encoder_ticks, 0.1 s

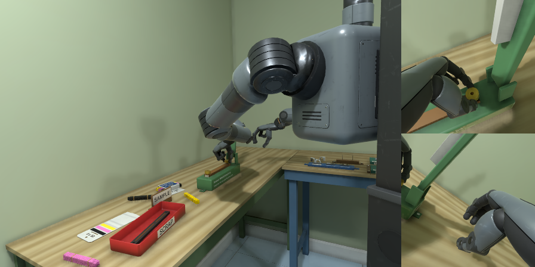R joints 50 46 -50 71 74 -27 -8, 784 -200 144, 29 19 -94, 80 48 35, 38, tips 17 20 123, 26 74 124, 6 74 124, -13 40 67. L joints 59 21 -68 61 27 -61 109, 751 23 83, 15 -34 -93, -80 -59 8, 10, tips 16 -29 123, 25 -65 125, 6 -45 63, -14 -43 57. Torso joints 665. Camera -396 584 392, 93 -35 -13, -36 -93 -5
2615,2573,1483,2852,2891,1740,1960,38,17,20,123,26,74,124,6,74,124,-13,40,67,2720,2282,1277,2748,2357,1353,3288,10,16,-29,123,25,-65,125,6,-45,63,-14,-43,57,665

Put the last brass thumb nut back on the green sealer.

2616,2572,1483,2850,2891,1740,1959,38,16,20,124,26,74,124,6,74,125,-13,41,67,2719,2279,1275,2743,2357,1357,3288,11,16,-28,123,25,-65,125,6,-45,63,-13,-43,57,665
